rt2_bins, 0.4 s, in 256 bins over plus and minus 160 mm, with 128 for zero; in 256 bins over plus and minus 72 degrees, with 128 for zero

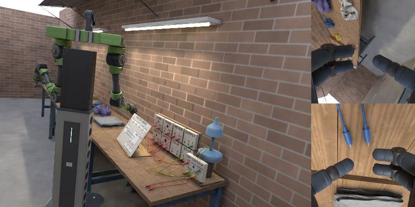R 573 -361 77, 14 14 -98, -78 62 -2, 24, tips 0 -21 129, 12 21 130, -12 20 130. L 362 505 418, 75 -1 -66, -47 69 -55, 24, tips 0 21 130, 12 -20 131, -12 -20 130. Base. Camera -1825 -616 808, 98 1 -19, 4 -99 13

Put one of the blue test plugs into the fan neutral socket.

0 126 128 123 128 129 128 206 128 128 128 128 128 128 128 128 128 128 128 128 128 128 128 205 128 128 128 128 128 128 128 128 128 128 128 128
